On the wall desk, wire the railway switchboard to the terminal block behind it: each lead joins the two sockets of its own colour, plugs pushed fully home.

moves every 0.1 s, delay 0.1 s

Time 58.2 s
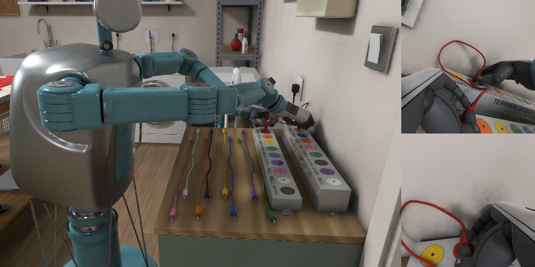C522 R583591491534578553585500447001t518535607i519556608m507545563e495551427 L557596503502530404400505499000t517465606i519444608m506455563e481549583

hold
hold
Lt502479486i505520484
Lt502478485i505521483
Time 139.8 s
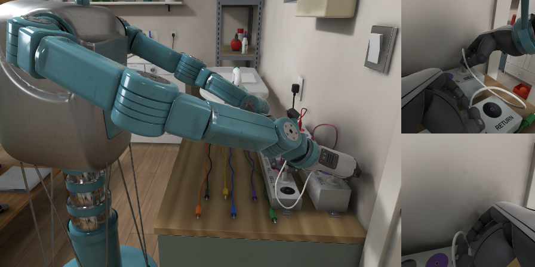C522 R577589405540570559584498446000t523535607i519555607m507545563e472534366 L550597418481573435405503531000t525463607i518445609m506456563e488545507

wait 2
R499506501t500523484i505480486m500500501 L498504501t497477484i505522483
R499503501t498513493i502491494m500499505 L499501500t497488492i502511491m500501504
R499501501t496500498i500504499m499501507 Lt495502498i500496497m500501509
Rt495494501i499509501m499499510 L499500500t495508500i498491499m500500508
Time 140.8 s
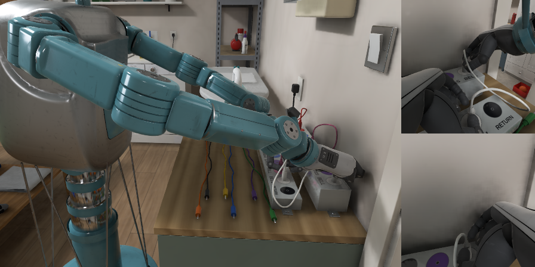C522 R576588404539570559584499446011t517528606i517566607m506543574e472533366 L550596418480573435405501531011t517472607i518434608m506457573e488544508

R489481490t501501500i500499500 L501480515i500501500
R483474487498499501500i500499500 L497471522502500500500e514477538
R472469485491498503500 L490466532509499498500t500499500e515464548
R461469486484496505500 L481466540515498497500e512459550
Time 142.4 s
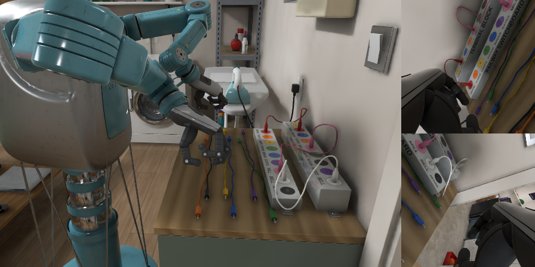C522 R496577388503587451598488486011t517529606i517565608m506543574e456508346 L504577494509588547401505510010t517471606i518435608m506457574e495502538

R490530501485497505500 L491530509517497497500
R497521501491498504500 L496522503511498498500
R499511501495499502500 L498512500
R499504501
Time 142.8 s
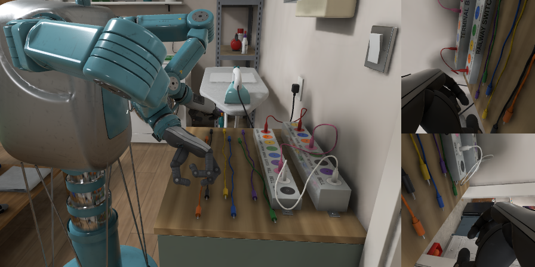C522 R492588387500576435599493492011t517529606i517565608m506543574e468516357 L500588498510576565401507507010t517471606i518435608m506457574e497510523

L500501500
hold
R500501500 L500501500
R500506500e502503500 L500506500e502521510
R500515500500500501500e506510502 L500515500500500501500e505535512
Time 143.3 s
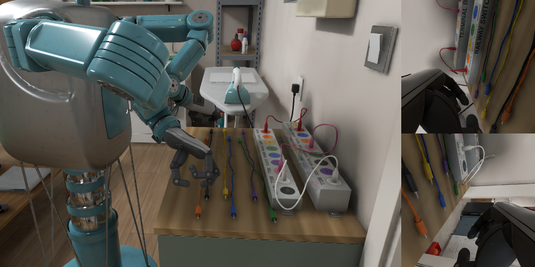C522 R492588387500575434599493492011t517529606i517565608m506543574e469517358 L500588498510575565401507507010t517471606i518435608m506457574e497511522

R501522500e509516503 L501523501e506532505
R501525500e510518504 L501525500e506524496
R500523499e510517504 L500522499e506519493
R500519500e510515503 L499519500e507516493
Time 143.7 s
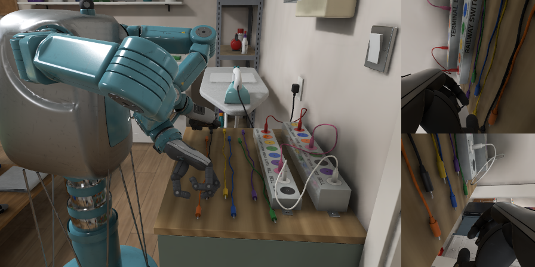C522 R492597387500575434600494492011t517529606i517565608m506543574e472523359 L500597498509576565400506507010t517471606i518435608m506457574e499524524

R500512501e509511502 L500512500e507513495
R500504500500500499500e506502503 L500504500e504506498
L500499500500500499500
hold
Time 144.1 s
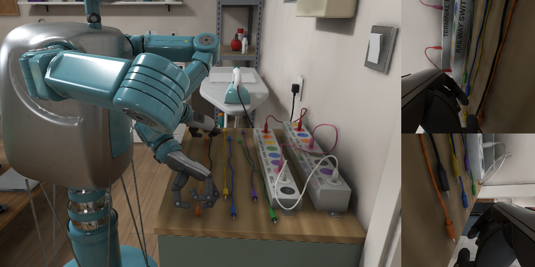C522 R492602387500575434599493492011t517529606i517565608m506543574e476528360 L500602498510576565400506507010t517471606i518435608m506457574e501529522

hold
hold
R503509513495500501500 L499504511502500500500
R505516523490500501500e526521544 L498507523504500500500
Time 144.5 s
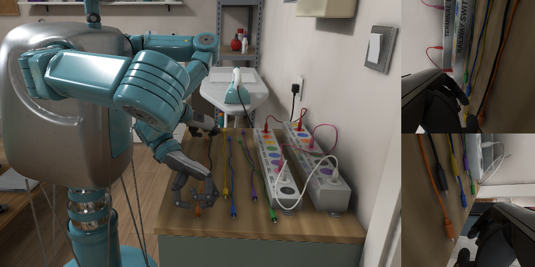C522 R492602387500575434599493492011t517529606i517565608m506543574e476527361 L500602498510575565401507507010t517471606i518435608m506457574e501529522

R505517519492500501500e521515539 L499508529505500500500
R502513507e509506521 L498508528505500500500
R499509500e504500510 L498507527505500500500
R499505500500500500500e503498507 L498507525505500500500
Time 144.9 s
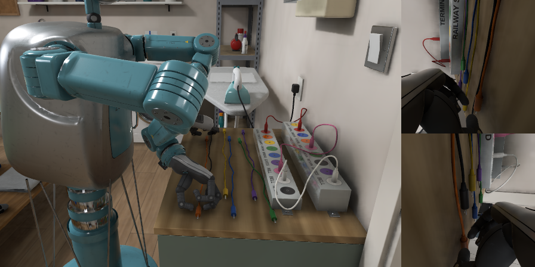C522 R493609393499568427600493493010t517529606i517565608m506543574e484533375 L499605510510570570401507508010t517471606i518435608m506457574e501530529

R500503500e502499504 L499509517
Rt502500501 L500510505
Rt503500501 L504507496
Rt503499501 L507503491
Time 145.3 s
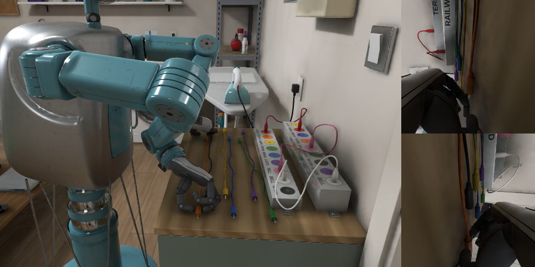C522 R493609394499568427600493493010t515529605i517565608m506543574e485532376 L499608516511568573401507508010t517471606i518435608m506457574e501532530

Rt503500501 L505501487t501500500
L501501483
L499501479t502500500e500503482
Rt504499501 L499501479e500501481
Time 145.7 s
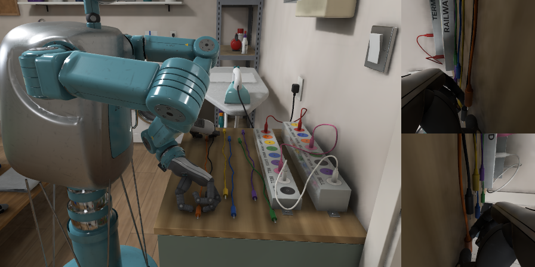C522 R493609394499568427600493493010t516530606i517565608m506543574e485532376 L501609511510568573401507508009t516470606i518435608m506457574e501533527

L499502486
L500503494t503501501
Rt504499502
Rt505499502
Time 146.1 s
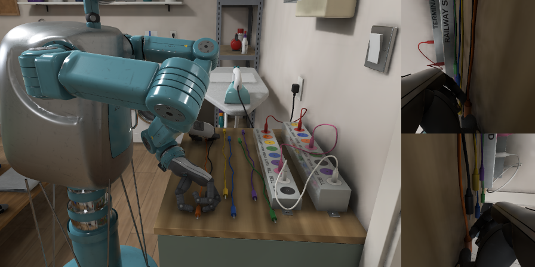C522 R493609393499568427600493493010t516530606i517565608m506543574e485532376 L500609505510568573401507508009t515470606i518435608m506457574e501534521

Lt505501501
hold
Rt503502501i500497500 Lt504498501i501503500
Rt502504500i501495500 L500503500t503496501i501505500
Lt502496501
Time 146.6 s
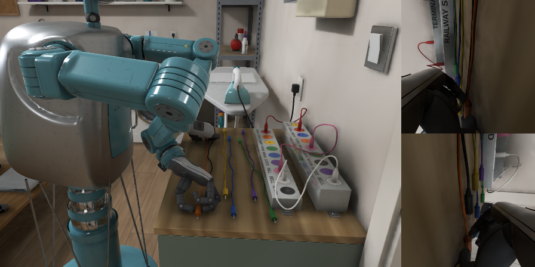C522 R493609393499568427600493493009t516530606i518565608m506543574e485532376 L500609505510568573401507508009t516470606i518435608m506457574e501534521

R501503499t501504500i500495500 L501504500i500505500
Ri500495500 Lt502497500i500505500
L500504500i501505500
R500502500t502502501i501495500 Lt502498500i501505500
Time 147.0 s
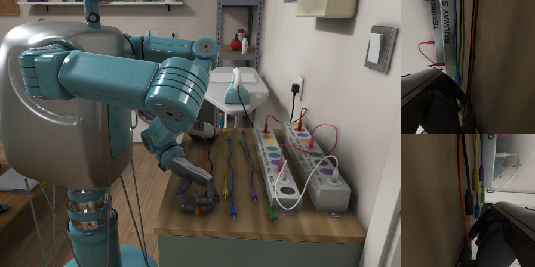C522 R493609393500568427600493493004t516533606i518560608m506543574e485532376 L500609505511568573401507508004t516467606i518439608m506457574e501534521

R500499501t502502501i501495500 L499501499t502498500i501506499
R500495504t501499500i500498499 L498497497t502497500
R503486511t501502498i500497497m500500499e505485513 L499490492t501500499i500503498e500490492
R507478519501500500500t501504497i501497497m500500497e507477518 L502482489t501497498i501504497m500500498e500482491
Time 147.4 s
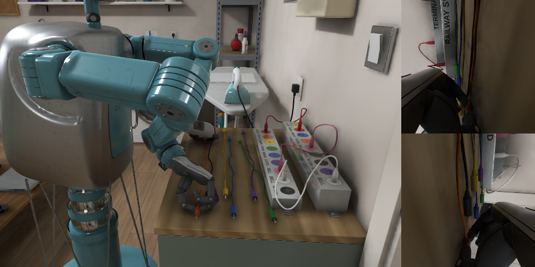C522 R493608394499568427600493493002t517534607i519558609m506543574e485531377 L500609504510568572401507508001t517466607i518442609m506457574e501534521

R514473524505501499500t500502498i500499499 L506478488495501501500m500500497e501476504
R520472527510502497500t500503499i500498500m500500497 L510476488489502503500m500500497e500473517
R526471529515503496500m500500497 L515473490485502504500m500500497
R530471530518504495500i501497499m500500497 L519472492482502504500m500500497
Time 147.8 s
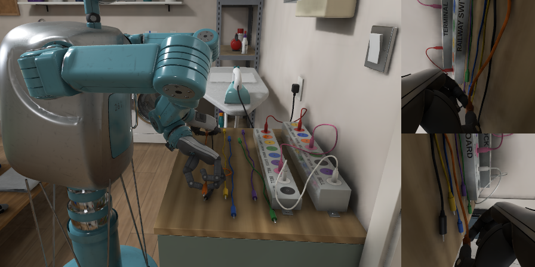C522 R499598404500573432599492491001t518534606i518558607m506543571e487522381 L503600499510574567401505509001t518466606i519443608m506457572e501524522

R535471532520504495500t500503499i501496499m500500497 L524471493480503504500m500500497
R539471533522504494500t500504498i501496498m500500497 L528471495478504505500
R542471534524504493500t500505498m500500497 L531471497476504505500m500500497
R544471535525505493500i500495498m500500497 L533472498475504505500
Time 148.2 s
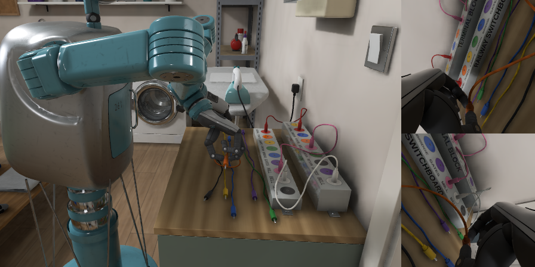C522 R514586418503590456598488482001t517534606i519557608m506543567e484514378 L512588495506590543401501512001t518466606i519443608m506457568e498513542

R547472535525505493500t501506497i501494497 L536474499474504506500m500499498e476497552
R549474535526505492500t501507497m500501498 L537475500474504506500t500496498i500504498m500499498
R550476535527504492500t501508496i501493496 L539477501473504506500t500495498i500505498m500499498
R550478535527504492500i501493496 L540481502473504506500t501494497i501506497m500499498
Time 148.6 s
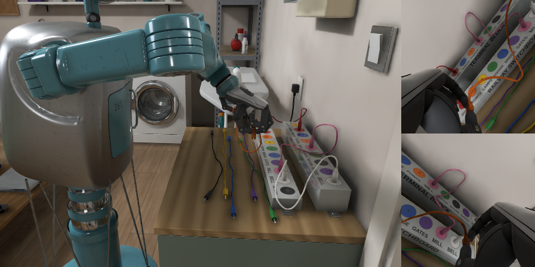C522 R537573437512599496594487468001t517534606i519557608m506544564e485514379 L529576492498600502402498519001t518466606i518443608m506456565e487513568

R551481535526505493500m500501499 L542486503474504505500m500499498
R551485535525505493500 L542491504475504505500t501493497i502507496
R550490533524505493500 L539503504476504505500i501507496
R549495532522505493500 L534515503477504504500
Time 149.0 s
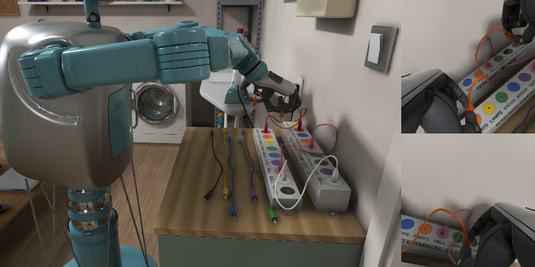C522 R556565451521594527591491459002t517534606i518557608m506545563e487518384 L544570492489595469403497525002t518466606i519443608m506455563e484519573

R546506529520504493500 L524526502479503504500t501492497
R540518525518503494500 L514532502481502503500
R527531517516503495500 L506533501484502503500e498534499
R515539510512503496500 L502530501488502502500t500495497i501505497
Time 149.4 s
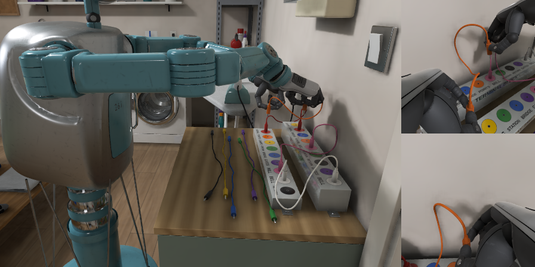C522 R576565464531580552588497452002t517534606i518557608m506545563e491528396 L555579492481579442405499530002t518466607i518443608m506455563e485533573

R506540505507502497500 L500526500493501501500t500497498i501504498
R502535502t500507497 L500523500m500501501
R500528501t500505498i501496498 L500518499
R500521500t500504498m500500501 L499514499m500501502
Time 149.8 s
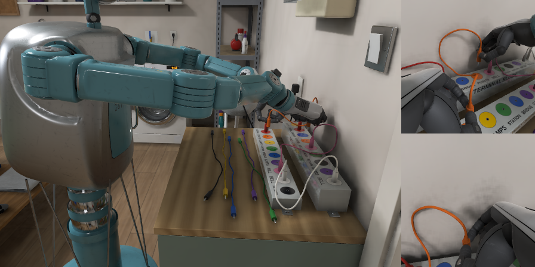C522 R581580467536572560586499450002t517534606i518557608m506545563e490539400 L555590492478572434405501532002t518466606i519443608m506455563e484544572

R499513500t501504499 L499508500
R499506500m500499502 L500504500
hold
L500501500
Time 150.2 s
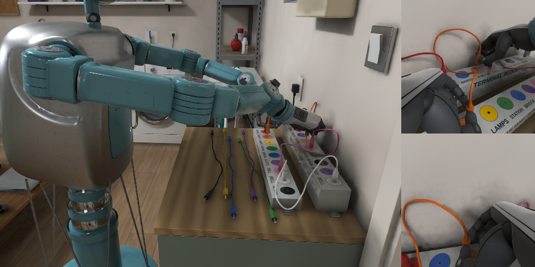C522 R581586467536572560586499450002t517534607i519557608m506545564e490542401 L555594492478572434405501532001t518466606i519443608m506456565e484546571

R500501500
hold
hold
hold
R501501500 L501500501501500499500
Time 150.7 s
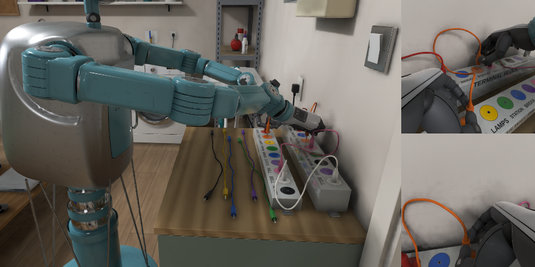C522 R581586467536572560586499450001t517534607i519557608m506544565e490542401 L555594492478572434405501532001t518466606i519443608m506456565e484546571

R502502499499500501500 L501500501503500499500
R501503499 L501501501
R501503499 L500502500
R500505500 L500505500
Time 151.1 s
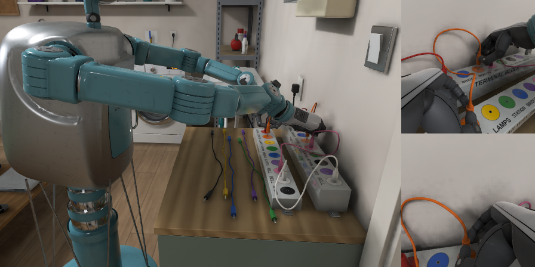C522 R581587467535573559586499450001t517534607i519557608m506544565e490542402 L555595492479574436405501532001t518466606i519443608m506456565e484546571

R500505500 L500504500
L500503500
L500501500
Rt501504498i501495498
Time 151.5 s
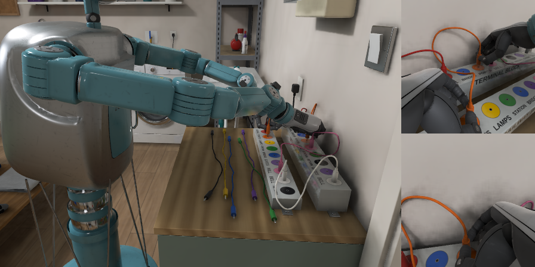C522 R581588467535573559586499450001t517534607i519557608m506544565e490543402 L555596492479574436405501532001t518466606i519443608m506456565e484546571

hold
Rt501506497i501494497 Lt500495498i500505497m500500501
R500502500t501512493i502488493 L500501500t500492497i501508496
Rt501514492i502487492 L500502500t501488494i502511493m500500499
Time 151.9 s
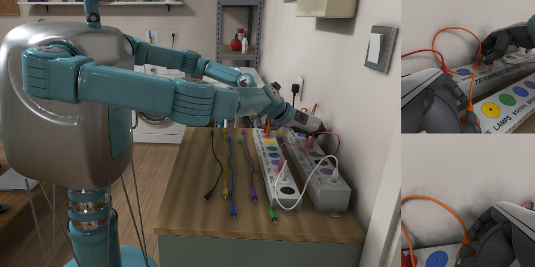C522 R581588467535573559586499450001t518534607i519557608m506544565e490543402 L555596492479574436405501532001t518466606i518443608m506456565e484546571

R500503501m500501499 L500503500
R500503501t502516491i503485490 L500503500t502487493i503513492m500499498
R500504500t502519489i503483488m500501498 L500504500t502484492i503515491
R501505500t503521487i504481486 L500506500t502482490i504517489
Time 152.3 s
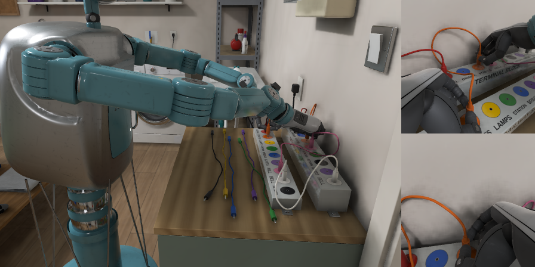C522 R581589467535573559586499450002t518534607i519557608m506545564e490543402 L555596492479574435405501532001t518466606i518443608m506455564e484547571

R500506501t503523485i505479485 L499506500t502479488i504519487m500500499
R500506501t503525483i505477483 L499507500501501500500t502477486i504521485
R500506501 L499506500t503475484i505522483
R500506501 L499507500500500500500
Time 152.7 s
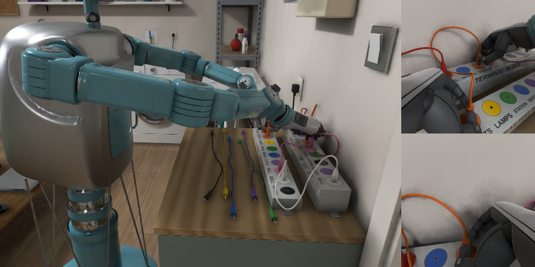C522 R581590467535573559586499450002t518535607i519557608m506545563e490544402 L555597492479574436405501532001t518465606i519443608m506455563e484547570

R500506501i505477482
hold
hold
R500507501 L499507500
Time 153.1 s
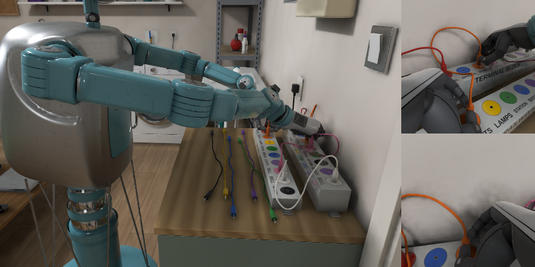C522 R581590467535573559586499450002t518535607i519557608m506545563e490544402 L555598492480574435405502532001t518465606i519443608m506455563e484548570

R500508501 L499508500
R500509501 L499510500
R500509501 L499511500
R500510501 L499512500
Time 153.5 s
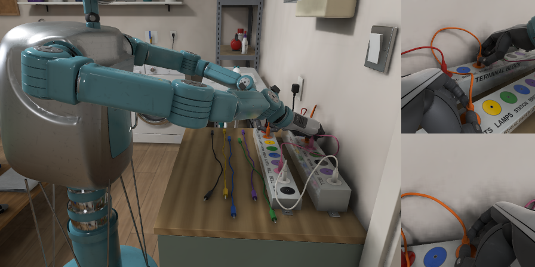C522 R581591467535573559586499450002t518535607i519557608m506545563e490544402 L555598492480574435405502532001t519465607i519443608m506455563e484548570

R500510501 L499511499
R500510501
hold
hold
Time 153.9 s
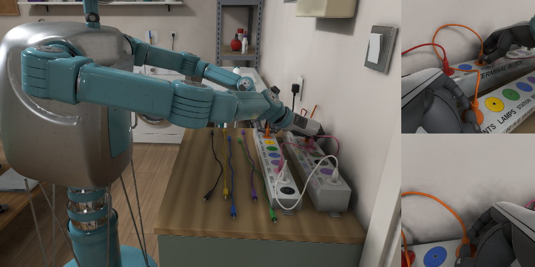C522 R581591467535573559586499450002t518535607i519557608m506545563e490545403 L556600493480574435405502531000t518464607i519444607m506455563e484549570

hold
hold
R500506501i505478483 L498503497t501484490i503515491
R500503501t502517490i503485490m500500502 L499500498t500496498i501504498
R500502501t500504498i500498497m500499507 Lt500501500i500499500
